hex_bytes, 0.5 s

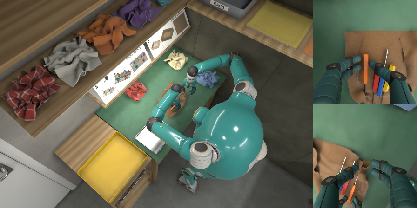R 253 1367 924, -1 100 -1, 95 0 -32, 27, tips 0 -23 145, 12 22 147, -12 22 147. L 144 1397 803, 0 100 0, -73 0 69, 18, tips 0 18 145, 12 -16 147, -12 -17 147. Base. Camera 1422, 1 86 51, 100 -1 0

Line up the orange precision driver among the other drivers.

79B7FB87E807803AD2C918008008008008008008008008007DE7FB808800800800DBF800800800800800800800800800800800800
